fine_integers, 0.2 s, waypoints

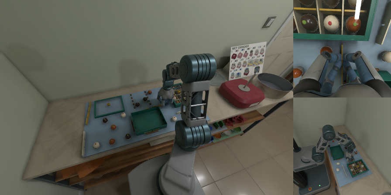R 523 -150 36, 0 0 -100, -75 67 0, 5, tips 0 -12 157, 12 0 157, 0 12 157, -12 0 157. Base. Camera 17 140 705, 66 -20 -73, -29 -96 0
52348,-15036,3555,-12834,28673,71,487,0,-1191,15704,1192,0,15733,0,1195,15737,-1190,0,15716,0,0,0

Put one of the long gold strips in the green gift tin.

52241,-14848,5405,-12654,28778,-40,0,0,563,14541,-1553,0,13786,0,-1561,13769,1554,0,13773,3,0,-3
